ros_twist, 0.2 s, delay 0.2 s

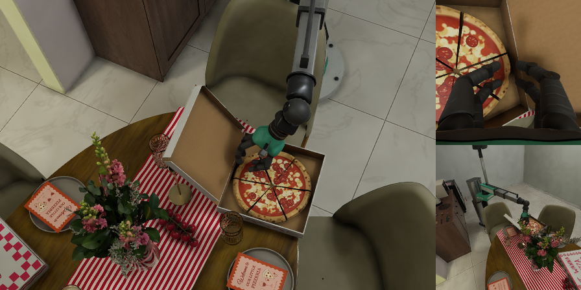R 914 -370 68, 13 -55 -83, -55 -74 40, 24, tips 18 -20 146, 18 20 147, -18 20 146, -18 -20 146. Camera 1579 -455 1425, -47 0 -88, 8 100 -5

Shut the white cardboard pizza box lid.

twist: {linear: {x: -0.070, y: 0.114, z: 0.014}, angular: {x: 0.21, y: -0.48, z: 0.38}}
gripper: {position: 0.024}
thumb: {thumb_x: 0.000, thumb_y: 0.000, thumb_z: 0.000}
index: {index_x: 0.000, index_y: 0.000, index_z: 0.000}
middle: {middle_x: 0.000, middle_y: 0.000, middle_z: 0.000}
ring: {ring_x: 0.000, ring_y: 0.000, ring_z: 0.000}
